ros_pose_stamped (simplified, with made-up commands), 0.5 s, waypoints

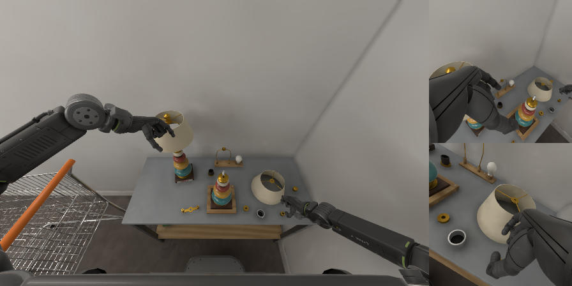R 362 -339 119, -11 29 -95, 99 3 -11, 21, tips 14 16 90, 14 63 92, 5 36 62, -8 34 55, -18 33 50. L 442 154 523, -28 -55 -78, -94 32 12, 40, tips 13 -3 105, 12 -75 106, 6 -36 62, -8 -34 55, -18 -33 50. Base. Head 0 48. Camera 132 0 858, 67 0 -74, 0 -100 0
right_pose: {position: {x: 0.3623, y: -0.3385, z: 0.1193}, orientation: {x: -0.695, y: -0.702, z: -0.063, w: 0.143}}
right_gripper: {position: 0.0207}
right_thumb: {thumb_x: 0.0135, thumb_y: 0.0163, thumb_z: 0.0903}
right_index: {index_x: 0.0138, index_y: 0.0629, index_z: 0.0918}
right_middle: {middle_x: 0.0052, middle_y: 0.0363, middle_z: 0.0623}
right_ring: {ring_x: -0.0083, ring_y: 0.0338, ring_z: 0.0554}
right_little: {little_x: -0.0181, little_y: 0.0328, little_z: 0.0503}
left_pose: {position: {x: 0.4421, y: 0.1542, z: 0.5226}, orientation: {x: 0.566, y: -0.756, z: 0.145, w: 0.296}}
left_gripper: {position: 0.0400}
left_thumb: {thumb_x: 0.0126, thumb_y: -0.0031, thumb_z: 0.1046}
left_index: {index_x: 0.0124, index_y: -0.0753, index_z: 0.1055}
left_middle: {middle_x: 0.0056, middle_y: -0.0361, middle_z: 0.0619}
left_ring: {ring_x: -0.0082, ring_y: -0.0338, ring_z: 0.0552}
left_little: {little_x: -0.0181, little_y: -0.0329, little_z: 0.0498}
base: {forward: 0.0000, left: 0.0000, turn_left: 0.000}
head: {pan: 0.001, tilt: 0.836}

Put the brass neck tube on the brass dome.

right_pose: {position: {x: 0.3429, y: -0.3870, z: 0.0578}, orientation: {x: -0.706, y: -0.701, z: -0.069, w: 0.067}}
right_thumb: {thumb_x: 0.0136, thumb_y: 0.0170, thumb_z: 0.0903}
right_index: {index_x: 0.0138, index_y: 0.0631, index_z: 0.0913}
right_middle: {middle_x: 0.0052, middle_y: 0.0369, middle_z: 0.0618}
right_ring: {ring_x: -0.0084, ring_y: 0.0338, ring_z: 0.0555}
right_little: {little_x: -0.0180, little_y: 0.0329, little_z: 0.0504}
left_pose: {position: {x: 0.4445, y: 0.1596, z: 0.5306}, orientation: {x: 0.573, y: -0.748, z: 0.147, w: 0.300}}
left_gripper: {position: 0.0403}
left_thumb: {thumb_x: 0.0125, thumb_y: -0.0032, thumb_z: 0.1046}
left_index: {index_x: 0.0125, index_y: -0.0752, index_z: 0.1055}
left_middle: {middle_x: 0.0056, middle_y: -0.0361, middle_z: 0.0620}
left_ring: {ring_x: -0.0082, ring_y: -0.0338, ring_z: 0.0554}
left_little: {little_x: -0.0180, little_y: -0.0329, little_z: 0.0499}
base: {forward: 0.0000, left: 0.0002, turn_left: 0.000}
